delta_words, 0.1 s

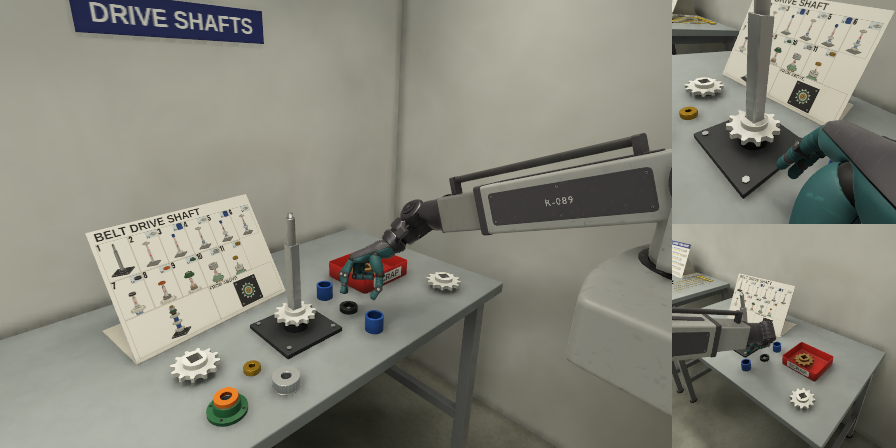R 50 474 865, -19 88 -43, -92 -1 40, 60, tips 15 10 122, 24 84 123, 6 84 123, -9 31 78, -18 32 70. Base. Camera 560, 0 33 94, 100 1 0

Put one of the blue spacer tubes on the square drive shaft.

R right 30 down 16 near 23 tipnear 1 close 1t500500500i500501500m500501499r500500500l500500501 B500500500
